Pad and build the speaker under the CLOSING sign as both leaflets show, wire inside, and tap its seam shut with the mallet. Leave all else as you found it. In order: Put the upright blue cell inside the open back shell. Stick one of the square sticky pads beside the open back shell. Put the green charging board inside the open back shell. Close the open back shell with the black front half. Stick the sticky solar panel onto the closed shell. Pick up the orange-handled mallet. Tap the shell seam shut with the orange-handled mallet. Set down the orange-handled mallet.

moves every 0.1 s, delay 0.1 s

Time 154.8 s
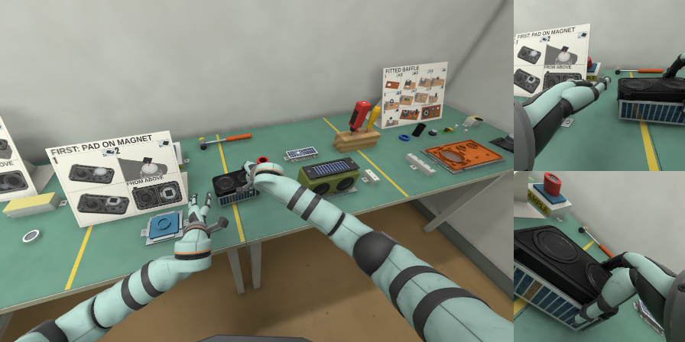C544 R491627370484596524473472592081t513488603i518591603m504588606e561598290 L463629337534570563576519438031t557425572i522386588m504378592e405616255 E502537

Lt496496497i498502502m500504503
Lt497509507i493525517m499530517
R501502500 Lt491521511i492553522m500570508
Lt483532508i495563515m501578478
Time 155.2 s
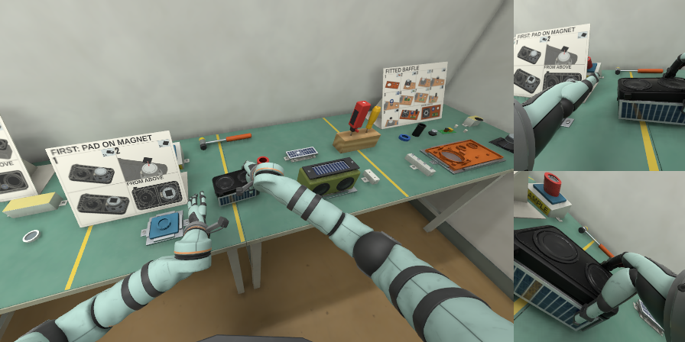C544 R491627370484596524473472592081t513488603i518591603m504588606e561598290 L463629337534570563576519438012t548419568i517397597m503393601e405616255 E502537

Lt473537498i499549503m502555461
Lt479528495i501527497
Lt487517495i500509498
Lt494507499i500503499m500502494
